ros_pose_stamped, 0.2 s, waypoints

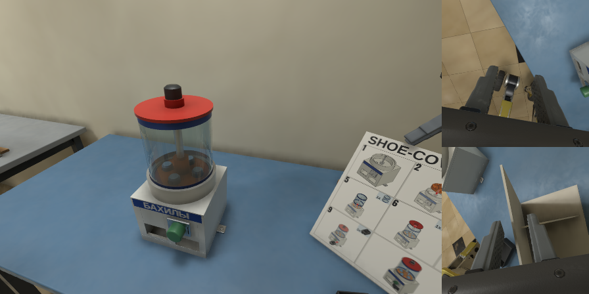R 312 -577 276, 37 55 -75, 21 -84 -51, 30. L 519 221 332, 0 0 -100, 11 -99 0, 42. Base. Head -24 30. Camera 123 -37 480, 79 -35 -50, -40 -91 0
right_pose: {position: {x: 0.3116, y: -0.5773, z: 0.2763}, orientation: {x: -0.934, y: -0.048, z: -0.215, w: 0.282}}
right_gripper: {position: 0.0303}
left_pose: {position: {x: 0.5187, y: 0.2209, z: 0.3322}, orientation: {x: 0.998, y: 0.056, z: 0.000, w: 0.000}}
left_gripper: {position: 0.0424}
base: {forward: 0.0000, left: 0.0000, turn_left: 0.000}
head: {pan: -0.417, tilt: 0.522}

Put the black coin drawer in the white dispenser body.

right_pose: {position: {x: 0.3195, y: -0.5644, z: 0.2603}, orientation: {x: -0.934, y: -0.048, z: -0.215, w: 0.282}}
left_pose: {position: {x: 0.5187, y: 0.2209, z: 0.3321}, orientation: {x: 0.998, y: 0.056, z: 0.000, w: 0.000}}
